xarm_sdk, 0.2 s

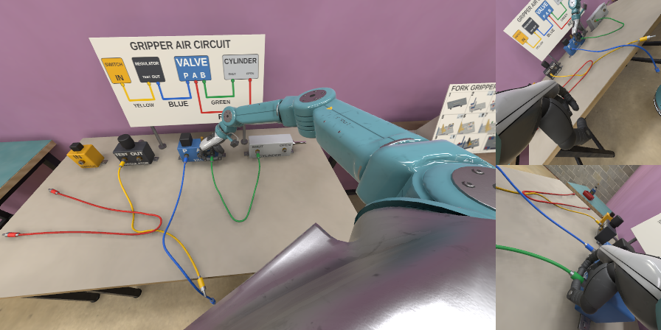R 594 -192 892, -4 3 -100, 55 84 0, 0, tips 19 36 105, 19 58 107, 6 44 63. L 328 372 979, 0 0 -100, -73 68 0, 9, tips 18 -30 106, 18 -65 107, 7 -43 74. Base. Head -35 49. Camera 114 -43 1409, 54 -38 -75, -57 -82 0
right.set_servo_cartesian([594.5, -192.4, 892.1, -179.9, -2.9, 146.6])
right.set_gripper_position(4)
right.move_thumb(19.5, 35.6, 105.1)
right.move_index(19.5, 57.6, 106.8)
right.move_middle(6.5, 44.5, 62.8)
left.set_servo_cartesian([328.1, 372.2, 979.2, 179.9, -0.2, -133.0])
left.set_gripper_position(82)
left.move_thumb(18.1, -29.6, 105.8)
left.move_index(17.7, -64.7, 107.3)
left.move_middle(6.6, -43.0, 73.6)
base.move(0.0, 0.0, 0.0)
head.move(-34.7, 48.8)

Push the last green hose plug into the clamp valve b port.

right.set_servo_cartesian([603.1, -200.1, 893.1, -180.1, -2.6, 145.9])
right.set_gripper_position(0)
right.move_thumb(19.9, 52.5, 95.0)
right.move_index(21.6, 41.7, 97.5)
right.move_middle(6.5, 44.6, 62.8)
left.set_servo_cartesian([329.4, 371.5, 979.0, 179.8, -0.2, -133.0])
left.set_gripper_position(85)
left.move_thumb(18.2, -29.1, 105.8)
left.move_middle(6.6, -43.2, 73.4)
base.move(0.2, -0.1, 0.0)
